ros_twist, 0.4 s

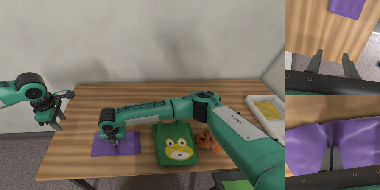R 446 115 774, 0 0 -100, 1 -100 0, 2. L 466 325 938, -1 -1 -100, -100 -9 1, 45. Base. Head -3 46. Camera 135 -2 1433, 69 -4 -72, -5 -100 0

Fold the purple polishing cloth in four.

right_twist: {linear: {x: -0.002, y: 0.000, z: 0.017}, angular: {x: 0.00, y: 0.00, z: 0.00}}
right_gripper: {position: 0.003}
left_twist: {linear: {x: 0.000, y: 0.000, z: 0.000}, angular: {x: 0.00, y: 0.00, z: 0.00}}
left_gripper: {position: 0.045}
cmd_vel: {linear: {x: 0.000, y: 0.000}, angular: {z: 0.000}}
head: {pan: 0.00, tilt: 0.00}
